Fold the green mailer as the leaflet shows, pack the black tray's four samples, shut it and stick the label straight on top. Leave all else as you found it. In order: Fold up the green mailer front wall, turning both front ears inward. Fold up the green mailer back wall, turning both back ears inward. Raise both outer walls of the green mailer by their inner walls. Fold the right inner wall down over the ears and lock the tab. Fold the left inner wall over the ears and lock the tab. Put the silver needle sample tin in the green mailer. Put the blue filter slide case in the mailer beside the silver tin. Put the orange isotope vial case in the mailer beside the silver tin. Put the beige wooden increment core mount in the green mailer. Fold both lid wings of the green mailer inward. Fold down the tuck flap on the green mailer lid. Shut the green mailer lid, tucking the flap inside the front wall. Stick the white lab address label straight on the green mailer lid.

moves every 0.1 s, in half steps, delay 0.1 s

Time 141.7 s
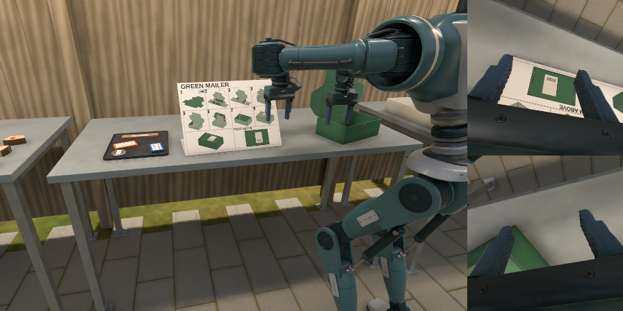C525 R601588524500600500403500477078e667545559 L537581514500600500407500463074e518518442

B513534501
B513535501
B514535501
B514535501
B514536501
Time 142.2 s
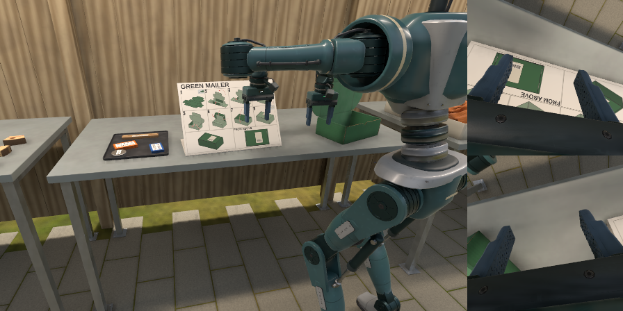C525 R580588521500600500403500477078e646545556 L517581510500600500407500462074e497518438

B514538502
B514539502
B514539501
B515539501
B515540501
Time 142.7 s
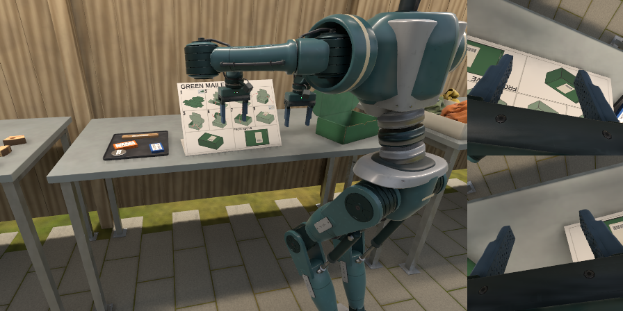C525 R557588516500600500403500476078e623545552 L494580506500600500408500462074e475518433

B515540501
B515540501
B515539502
B516540502
B516541501
